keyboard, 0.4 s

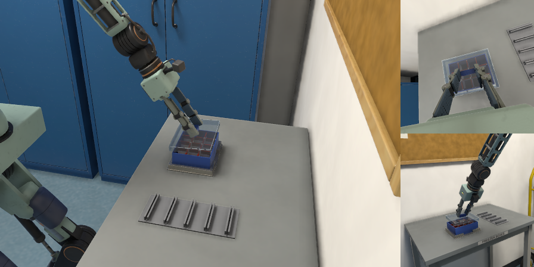R -8 497 866, 57 82 -7, -21 6 -98, 40. Base. Camera 608, 1 52 85, 100 -2 0

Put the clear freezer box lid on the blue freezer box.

> f2 s1 x9
